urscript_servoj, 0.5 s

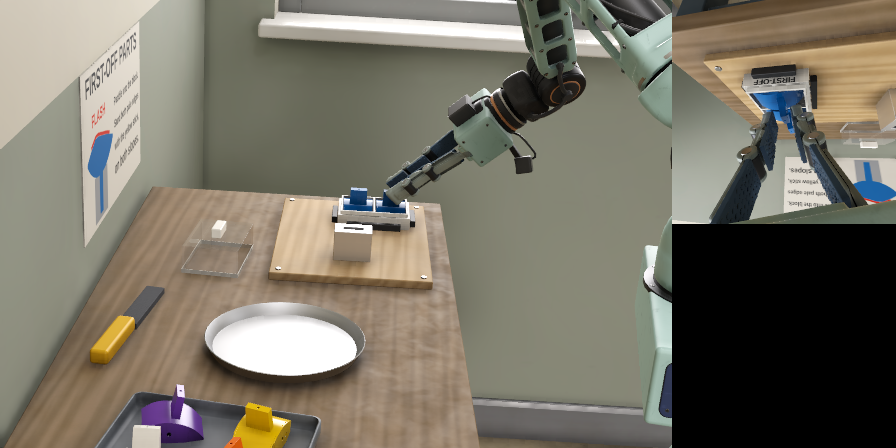R joints 34 52 -42 106 101 67 28, 427 -449 893, 73 -3 -68, -17 96 -23, 20. Torso joints 345. Base. Camera 215 1124 1427, 18 -92 -36, -98 -21 5
servoj([0.5987, 0.8993, -0.7354, 1.8519, 1.7669, 1.1699, 0.4950])
rq_move(218)
set_torso([0.345])
set_base([0.000, 0.000, 0.0000])

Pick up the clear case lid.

servoj([0.3429, 0.8029, -0.8514, 1.7566, 1.5305, 1.0009, 0.6099])
rq_move(153)
